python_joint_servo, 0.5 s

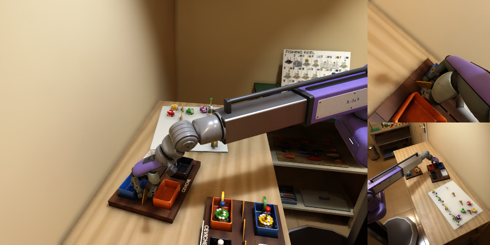R joints -31 84 234 -20 -51 36, 770 392 47, 1 1 -100, 100 6 1, 12, tips 15 34 122, 24 61 123, 6 61 123, -9 31 78, -19 32 70. Torso joints 687. Base. Camera 522 957 599, 20 -87 -46, -97 -23 1
arm.servo_j([-0.542, 1.459, 0.234, -0.356, -0.889, 0.628])
arm.gripper.move(0.012)
arm.move_thumb(0.015, 0.034, 0.122)
arm.move_index(0.024, 0.061, 0.123)
arm.move_middle(0.006, 0.061, 0.123)
arm.move_ring(-0.009, 0.031, 0.078)
arm.move_little(-0.019, 0.032, 0.070)
torso.move(0.687)
base.move(0.000, 0.000, 0.000)

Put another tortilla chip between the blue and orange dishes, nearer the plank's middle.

arm.servo_j([-0.494, 1.508, 0.212, -0.309, -0.919, 0.545])
arm.move_index(0.024, 0.062, 0.123)
arm.move_middle(0.006, 0.060, 0.123)
arm.move_ring(-0.009, 0.031, 0.077)
arm.move_little(-0.018, 0.032, 0.070)
